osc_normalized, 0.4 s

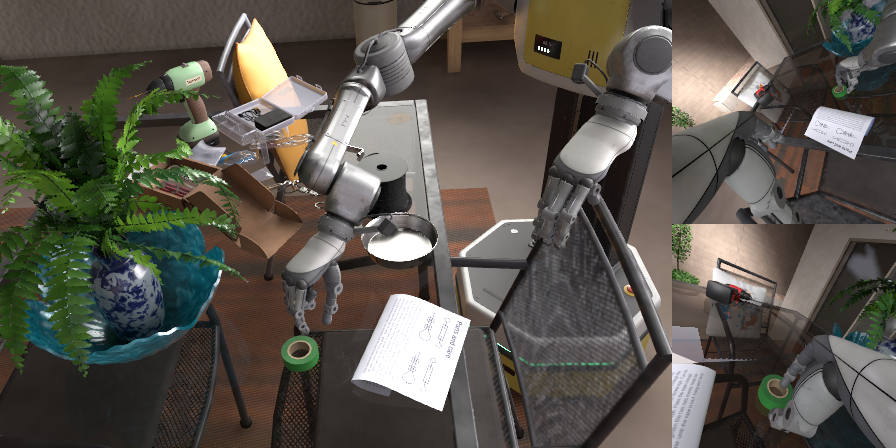R 885 37 772, 25 21 -95, 97 -7 24, 17, tips 15 26 134, 16 73 136, 6 46 80, -11 43 72. L 601 302 971, 0 0 -100, -100 0 0, 104, tips 9 10 133, 25 -112 135, 6 -113 135, -11 -113 131. Camera 1313 649 1554, -50 -61 -61, -73 67 -8

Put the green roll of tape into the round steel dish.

[0.048, 0.032, -0.005, 0.051, -0.059, -0.045, 0.81, 0.003, 0.020, 0.000, 0.003, -0.020, -0.004, 0.000, 0.005, -0.004, 0.000, -0.003, -0.006, 0.000, 0.000, 0.000, 0.000, 0.000, 0.000, -1.00, 0.000, 0.000, 0.000, 0.000, 0.000, 0.000, 0.000, 0.000, 0.000, 0.000, 0.000, 0.000]
